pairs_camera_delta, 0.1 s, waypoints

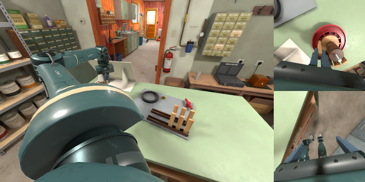R 390 299 115, 0 81 58, 46 52 -72, 110. L -215 -69 717, 0 82 58, -90 25 -36, 11. Base. Head 63 35. Camera 1389, 0 -81 -58

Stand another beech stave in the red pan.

R: position x=+0 y=+1 z=+0 | L: position x=+0 y=+3 z=+2 grip=-11 | base forward=+0 left=+0 turn_left=+0.0 | head pan=-0.6 tilt=-0.1
